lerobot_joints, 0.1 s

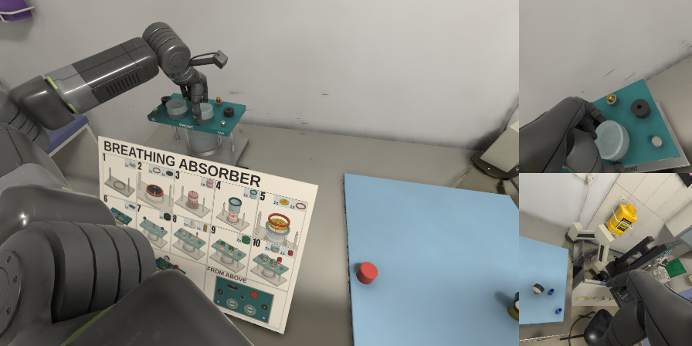R joints 122 65 -61 94 89 -115 28, 363 -385 484, 0 0 -100, 100 0 0, 96, tips 15 -12 123, 21 106 124, 4 106 125, -13 107 122, -28 104 102. L joints 126 92 -117 99 63 -73 48, 409 585 183, 0 -1 -100, -78 -63 0, 46, tips 16 -5 124, 15 -89 125, 6 -44 74, -10 -40 66, -21 -39 60. Torso joints 377. Base. Head 41 45. Camera 51 55 549, 53 46 -71, 66 -75 0
{"right_j1.pos": 122.1, "right_j2.pos": 65.2, "right_j3.pos": -60.6, "right_j4.pos": 93.8, "right_j5.pos": 89.5, "right_j6.pos": -114.9, "right_j7.pos": 28.0, "right_grip.pos": 100, "right_thumb_x.pos": 15.0, "right_thumb_y.pos": -12.1, "right_thumb_z.pos": 123.1, "right_index_x.pos": 21.1, "right_index_y.pos": 105.7, "right_index_z.pos": 124.2, "right_middle_x.pos": 4.0, "right_middle_y.pos": 106.3, "right_middle_z.pos": 125.3, "right_ring_x.pos": -12.5, "right_ring_y.pos": 106.7, "right_ring_z.pos": 121.6, "right_little_x.pos": -28.1, "right_little_y.pos": 104.4, "right_little_z.pos": 102.2, "left_j1.pos": 126.3, "left_j2.pos": 92.1, "left_j3.pos": -117.3, "left_j4.pos": 99.3, "left_j5.pos": 63.5, "left_j6.pos": -73.4, "left_j7.pos": 48.2, "left_grip.pos": 48, "left_thumb_x.pos": 15.6, "left_thumb_y.pos": -4.8, "left_thumb_z.pos": 124.1, "left_index_x.pos": 15.2, "left_index_y.pos": -88.9, "left_index_z.pos": 125.2, "left_middle_x.pos": 6.3, "left_middle_y.pos": -43.6, "left_middle_z.pos": 73.7, "left_ring_x.pos": -10.0, "left_ring_y.pos": -40.4, "left_ring_z.pos": 66.3, "left_little_x.pos": -21.1, "left_little_y.pos": -39.5, "left_little_z.pos": 59.8, "t1.pos": 376.5, "forward.pos": 0.0, "left.pos": 0.0, "turn_left.pos": 0.0, "pan.pos": 41.2, "tilt.pos": 45.1}

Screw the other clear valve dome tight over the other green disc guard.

{"right_j1.pos": 122.1, "right_j2.pos": 65.2, "right_j3.pos": -60.6, "right_j4.pos": 93.8, "right_j5.pos": 89.5, "right_j6.pos": -114.9, "right_j7.pos": 28.0, "right_grip.pos": 100, "right_thumb_x.pos": 14.9, "right_thumb_y.pos": -12.0, "right_thumb_z.pos": 123.1, "right_index_x.pos": 21.1, "right_index_y.pos": 105.6, "right_index_z.pos": 124.3, "right_middle_x.pos": 3.9, "right_middle_y.pos": 106.3, "right_middle_z.pos": 125.3, "right_ring_x.pos": -12.6, "right_ring_y.pos": 106.7, "right_ring_z.pos": 121.6, "right_little_x.pos": -28.2, "right_little_y.pos": 104.3, "right_little_z.pos": 102.2, "left_j1.pos": 122.7, "left_j2.pos": 85.4, "left_j3.pos": -117.2, "left_j4.pos": 99.0, "left_j5.pos": 57.6, "left_j6.pos": -85.4, "left_j7.pos": 75.1, "left_grip.pos": 47, "left_thumb_x.pos": 15.5, "left_thumb_y.pos": -5.7, "left_thumb_z.pos": 124.2, "left_index_x.pos": 15.1, "left_index_y.pos": -88.3, "left_index_z.pos": 125.2, "left_middle_x.pos": 6.3, "left_middle_y.pos": -43.7, "left_middle_z.pos": 73.3, "left_ring_x.pos": -10.0, "left_ring_y.pos": -40.1, "left_ring_z.pos": 65.6, "left_little_x.pos": -21.7, "left_little_y.pos": -39.6, "left_little_z.pos": 59.4, "t1.pos": 376.5, "forward.pos": 0.1, "left.pos": 0.1, "turn_left.pos": 0.0, "pan.pos": 41.2, "tilt.pos": 45.1}
